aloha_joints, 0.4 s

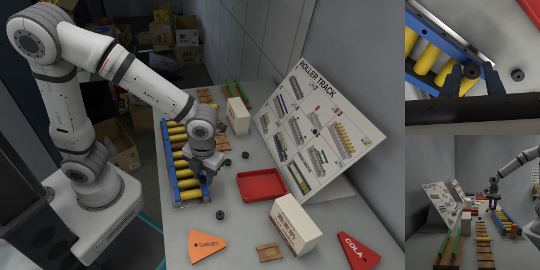R joints 64 2 126 0 52 115, 223 -331 68, 0 0 -100, 2 -100 0, 33. Torso joints 360. Base. Camera -152 -588 683, 60 41 -69, 56 -83 -1
[1.112, 0.037, 2.194, -0.002, 0.906, 2.015, 0.30, 0.360, 0.000, 0.000, 0.000]

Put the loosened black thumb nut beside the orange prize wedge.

[1.112, 0.037, 2.195, -0.002, 0.906, 2.029, 0.13, 0.360, 0.000, 0.000, 0.001]
